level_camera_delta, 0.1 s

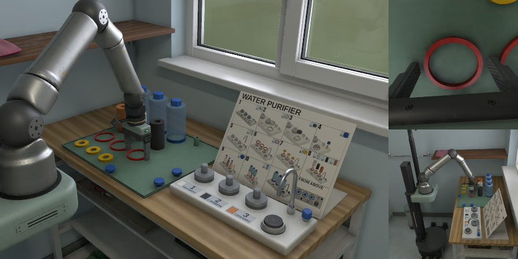R -199 742 1396, 0 100 0, -73 0 68, 97. Base. Camera 765, 1 42 91, 100 -2 0

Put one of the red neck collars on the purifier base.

R500501500500500500480 B500500500
